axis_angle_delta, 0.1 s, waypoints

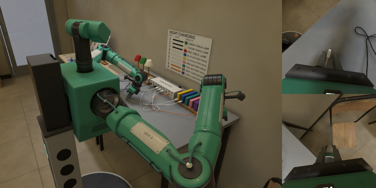R 427 -485 217, 21 -14 -97, -57 -82 0, 25. L 434 279 20, -27 43 -86, 85 53 0, 25. Base. Camera -223 -883 723, 49 74 -45, 83 -55 1

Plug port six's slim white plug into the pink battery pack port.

right position: 0.0 -0.1 0.0; rotation: -0.50 0.57 0.65 0.5
left position: 0.0 0.0 0.0; gripper: 1.9
base: 0.0 0.0 0.0
